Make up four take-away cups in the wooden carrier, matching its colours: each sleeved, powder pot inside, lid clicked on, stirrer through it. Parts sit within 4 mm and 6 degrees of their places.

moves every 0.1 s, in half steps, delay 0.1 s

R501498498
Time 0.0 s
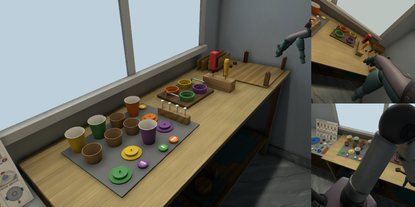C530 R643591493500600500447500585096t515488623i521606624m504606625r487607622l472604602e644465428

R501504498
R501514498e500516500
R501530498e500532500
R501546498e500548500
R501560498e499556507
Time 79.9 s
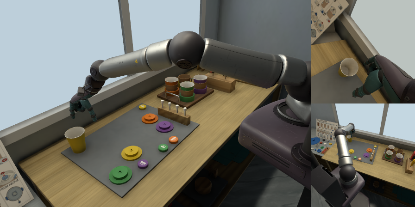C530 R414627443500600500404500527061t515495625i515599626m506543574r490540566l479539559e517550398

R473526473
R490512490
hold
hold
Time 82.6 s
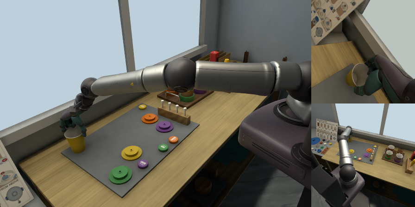C530 R406640436500600501403500522047t515504625i515590625m506544572r490540564l479539558e514567401

R506444502t500511500i501489500m500500497r500500497l501501498
R514410511500502500500m500500497l501501498
R527388524500504500500t500511500m500500497r500500497l501501498
R545384543500508500500m500500497r500500497l500500498e519402495
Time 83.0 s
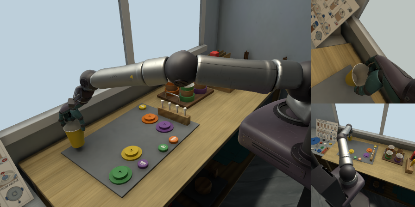C530 R407631438500600501403500523045t515506625i515588625m506544568r490540561l479540555e515561400

R560392560500512500500
R573412576500514500500m500500497r500501497l500500498
R581426585500516500500
R589444591498516499500
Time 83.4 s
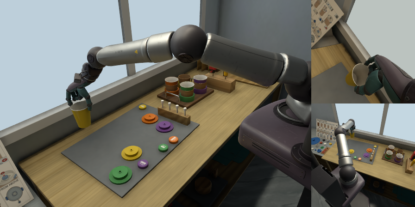C530 R417613448499600501404499530044t515507625i515588625m506544565r490540558l479540553e519544399

R592456596498518499500m500501498r499501499l500501499
R595468599500518500500e529446525
R596476601501520498500e529452528
R596482601501520498500t501509500i500491500r500502499l500501499
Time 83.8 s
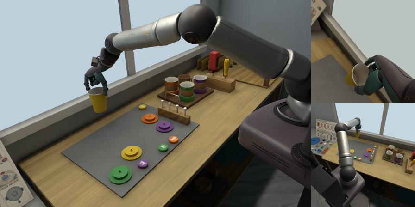C530 R432606465499600500408499539044t515507625i515587625m506545563r490541557l478541552e524532401

R596488601501520498500
R596494601500518500500
R596496601500518500500
R597496603500520500500e525482546
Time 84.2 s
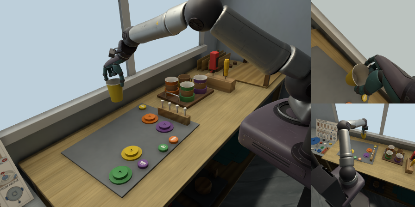C530 R448604482500600500413500550044t515507625i515587625m506545563r490543556l478542551e529525407

R596498601500520500500
R598498601500520500500
R596498601500518500500
R596498601500518500500
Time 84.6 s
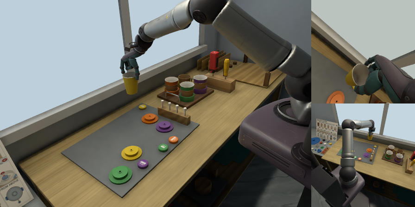C530 R464604500500600500420500560044t515507625i515587625m506545563r490543556l478542551e533522415

R596498601500520500500
R596498601500520500500e524506557
R597498603501520498500
R597496603500520500500
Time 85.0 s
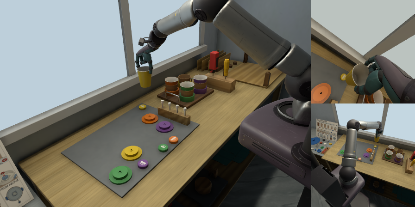C530 R480604518500600500427500568044t515507625i515587625m506545563r490543556l478542551e537523424

R597498603502520501500
R596498601502520501500
R597500600502518501500
R597500600500518500500e532530569
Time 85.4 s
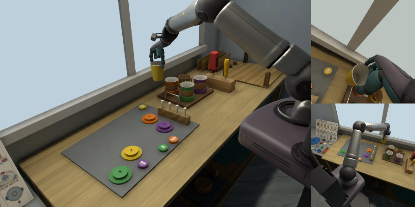C530 R496604535500600500436500577044t515507625i515587625m506545563r490543556l478542551e541525434

R597502603500518500500e537534573
R596504601500520500500e538542574
R596508601502520501500
R596512601502520501500
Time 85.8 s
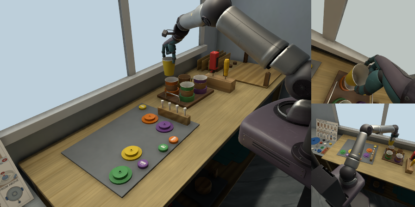C530 R512605553500600500445500583044t515507625i515587625m506545563r490543556l478542551e547531446

R595518599502520501500
R592530596500518500500
R586542588500516500500
R566552568500512500500
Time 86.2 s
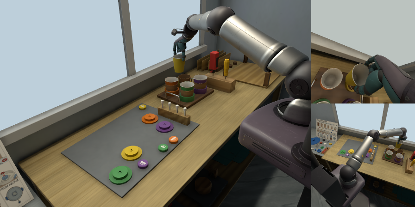C530 R528609570500600500454500589044t515507625i515587625m506545563r490543556l478542551e554541459

R542554544502508501500
R521538519
hold
hold
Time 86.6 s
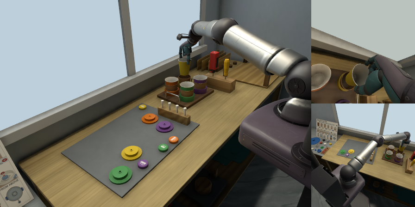C530 R535617578500600500458500591044t515507625i515587625m506545563r490543556l478542551e561553467

hold
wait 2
R500498497
R498498496
hold
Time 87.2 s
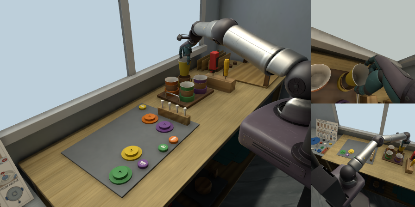C530 R535617578500600501458499591044t515507625i515587625m506545563r490543556l478542551e561553467

hold
hold
R504504495502500497500
R507512495504500495500
R505530494
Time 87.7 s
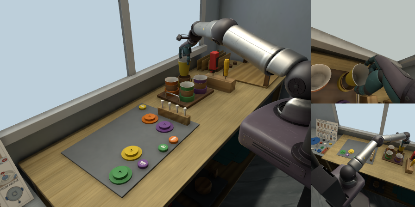C530 R535617578500600501458499591044t515507625i515587625m506545563r490543556l478542551e560553467

R505546497
R502572497
R502584497
R502582497e504544511
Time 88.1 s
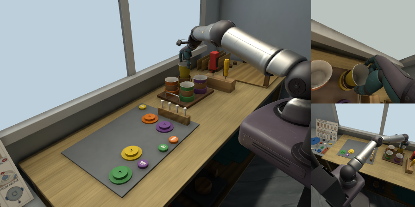C530 R535625577502600502458499591044t515507625i515587625m506545563r490543556l478542551e559555466

R502566497e505536509
R501540498e507526508
Re505516507
R501504498
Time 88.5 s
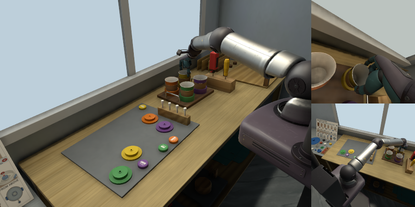C530 R535637577502600502458499591044t515507625i515587625m506545563r490543556l478542551e559561468

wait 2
R501500498t500504500i500496500
Rt500499500i500499500
Rt500498500i500502500
Rt500496500i500504500
Rt500490500i500511500m500499503r500499502l500499501
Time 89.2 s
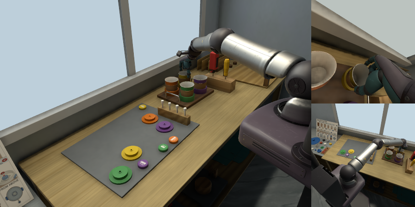C530 R535638577502600502458499591046t515505625i515588625m506545563r490543556l478542551e560562468

R502494497t500490500m500499506r500497503l501498505
R502470497t500494500i500506500r500498506l500498503
R496448492m500500506r500499504l501498506
R476438463500496500500i500499500m500500506
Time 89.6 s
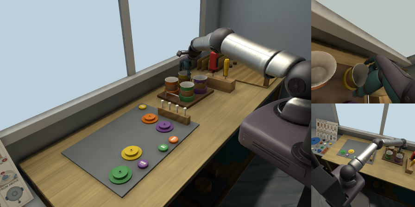C530 R535637577502600502458499591061t515495625i515599625m506543568r490540559l478540554e559561468

R450450427498492499500r500500502l501499504
R425464402498490499500r500500502
R414478393497488500500m500500501r500500502e441428430
R407488395497488500500r500500502l500500501e448442433
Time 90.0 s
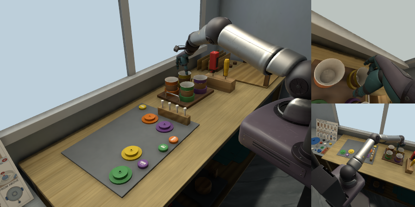C530 R528628568502600502455499589060t515495625i515598625m506543574r490540563l479539559e552549460

R404494399499486502500r500500502
R402496402499486502500r500500502
R399498402499486502500
R399500405497486500500
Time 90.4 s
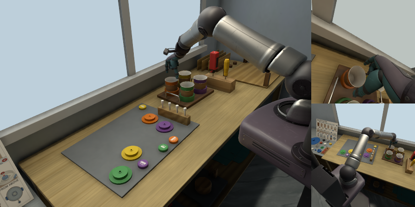C530 R512627551501600502449499586060t515495625i515598625m506543574r490540565l479539560e544539449

R399506405498488499500e458492441
R401514406498488499500
R401526406499488502500
R404540411499488502500
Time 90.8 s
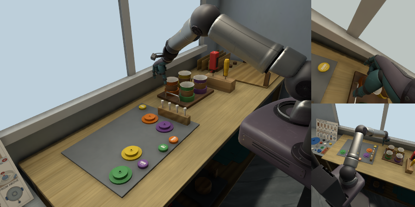C530 R494628535501600501442500582060t515495625i515598625m506543574r490540566l479539560e536537438

R408558419499488502500
R417580437499490502500
R431594455499492502500
R452594477e480574512
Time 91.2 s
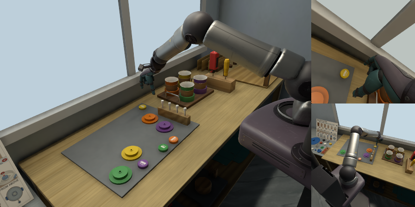C530 R477637521500600500437500577060t515495625i515598625m506543574r490540566l479539560e529542431

R472580490
R488548498
R498522499
hold
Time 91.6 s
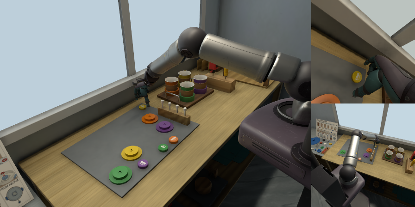C530 R471652518501600500435501576060t515495625i515598625m506543574r490540566l479539560e526553433

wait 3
R503498500
R504498501
hold
hold
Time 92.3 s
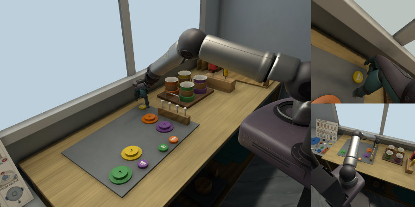C530 R470652518500600500435500576060t515495625i515598625m506543574r490540566l479539560e526553433

hold
R503500500t500505500i500494500
R503504500t500511500i500488500
R503512500i500488500
R503520500t500509500i500495500
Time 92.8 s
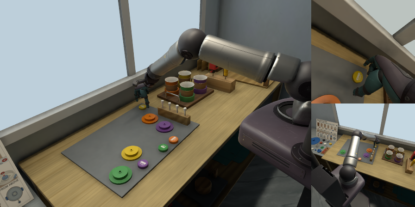C530 R471653518500600500435500576052t515500625i515592625m506543574r490540566l479539560e526554433

R504524498t500503500i500497500
R503524500t500503500
Rt500501500i500496500
R501506498i500499500
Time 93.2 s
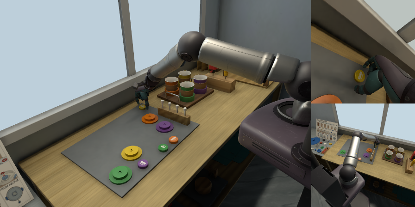C530 R471657518500600500435500576041t515508625i515585625m506543574r490540566l479539560e526556434

Rt500502500i500496500
Rt500501500i500501500
hold
Rt500503500i500495500
Ri500495500
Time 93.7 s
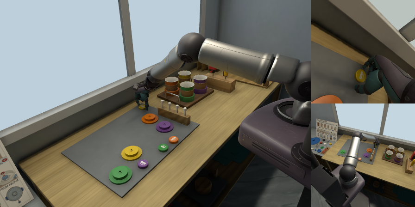C530 R471658518500600500435500576039t515510625i515583625m506543574r490540566l479539560e526557434

R503500500t500503500i500495500
Rt500503500i500495500
Rt500503500i500495500
Rt500504500i500495500
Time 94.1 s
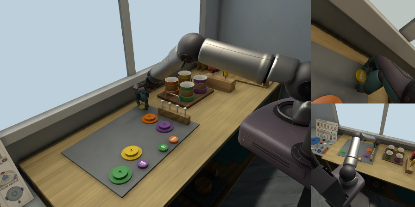C530 R471658518500600500435500576031t515513625i515576625m506543574r490540566l479539560e526557434

Rt500504500i500495500
Rt500505500i500495500
Rt500505500i500495500
Rt500502499i500497499
Rt501506499i501493499m500500499r500500499l500501499
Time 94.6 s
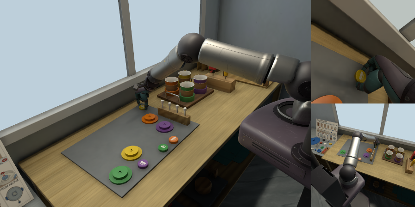C530 R471658518500600500435500576025t515517625i515571626m506543574r490540566l479539560e526557434

Rt501509498i501491498m500500497r500500497l501500497
hold
Rt501510499i501491498m500500497r500500497l501501497
Rm500500497r500500497l501501497
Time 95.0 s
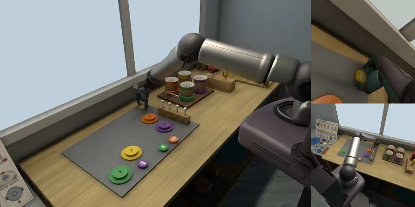C530 R471658518500600500435500576024t515518624i515570625m506543571r490540563l479539557e526557434

Rm500500497
Rm500500497r500500497l500500498
hold
Rm500500497r500501497l500500498
hold
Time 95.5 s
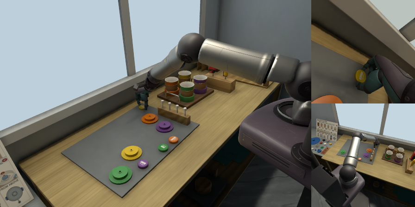C530 R471658518500600500435500576024t515518625i515570625m506543567r490540559l479540554e526557434

R503494500m500500497l500501498
R503472500m500501498r499501498
R506444502
R516412512
